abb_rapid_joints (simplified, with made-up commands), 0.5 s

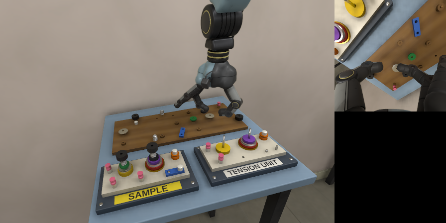R joints 24 30 -4 115 5 34 -42, 589 -268 61, 2 1 -100, 98 19 2, 33, tips 0 -29 158, 30 124 157, 0 27 160, -30 123 159. Torso joints 523. Base. Camera 307 201 382, 64 -59 -50, -71 -70 -8
MoveAbsJ [24.1,30.5,-3.8,114.7,4.8,34.2,-42.0], v10, fine, tool0;
g_MoveTo 33.3;
Set_thumb [0.0,-29.5,158.4];
Set_index [30.3,124.2,157.4];
Set_middle [0.0,27.2,160.0];
Set_ring [-30.3,122.9,158.6];
Set_torso [523.3];
Set_base [0.0,0.0,0.0];

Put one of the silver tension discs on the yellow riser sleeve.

MoveAbsJ [26.5,35.1,-2.8,108.9,4.8,34.7,-45.2], v100, fine, tool0;
g_MoveTo 33.1;
Set_thumb [0.0,-29.2,158.3];
Set_index [30.3,124.5,157.1];
Set_middle [0.0,27.6,160.2];
Set_ring [-30.3,125.0,156.6];
